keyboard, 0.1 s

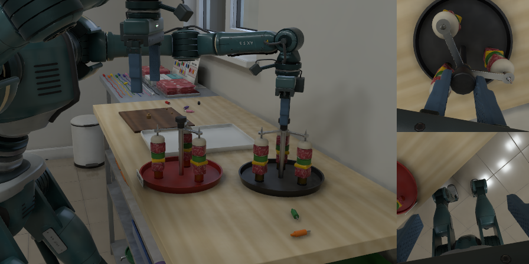R -103 166 872, 0 100 0, -19 0 -98, 110. L 233 320 1150, 0 100 0, 27 0 96, 29. Base. Camera 499, 0 30 95, 100 0 0

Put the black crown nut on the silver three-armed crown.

L> z11
